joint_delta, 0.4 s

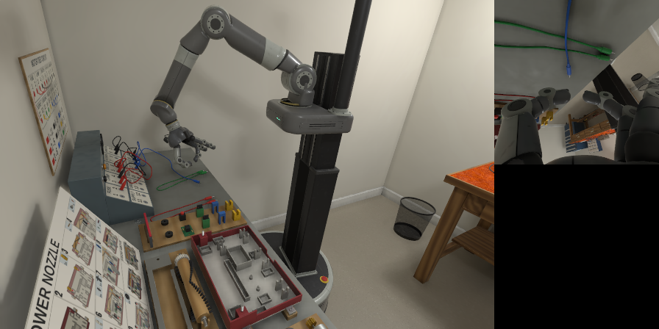R joints 2 57 -12 97 1 66 95, 493 -64 95, -42 18 -89, -71 -68 20, 20, tips 0 -22 158, 30 124 158, 0 21 160, -30 125 157. Torso joints 920. Base. Camera 570 1034 609, -26 -87 -43, -96 26 6

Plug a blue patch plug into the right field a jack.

R521543512454488553475501t500500500i500501499m500500500r500500500 B500500500
